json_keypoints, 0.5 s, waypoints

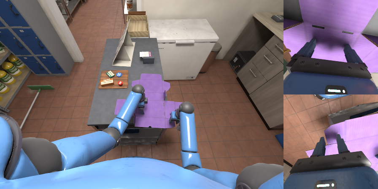R 422 -187 29, 3 9 -100, -5 99 9, 38. L 522 42 16, 1 -14 -99, 100 4 0, 93. Base. Camera 94 7 837, 55 6 -83, 10 -99 0
{"right": {"points": [418.5, -198.6, 148.3, 423.8, -216.4, 26.2, 421.0, -158.4, 31.6]}, "left": {"points": [520.9, 58.4, 135.3, 578.2, 44.2, 16.4, 464.9, 39.8, 16.4]}, "base": [0.0, 0.0, 0.000]}

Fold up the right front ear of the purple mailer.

{"right": {"points": [423.9, -201.5, 145.4, 428.7, -219.2, 23.3, 426.0, -161.3, 28.7]}, "left": {"points": [521.4, 59.2, 121.1, 578.6, 44.3, 2.1, 464.7, 39.5, 2.6]}, "base": [0.1, 0.1, 0.000]}
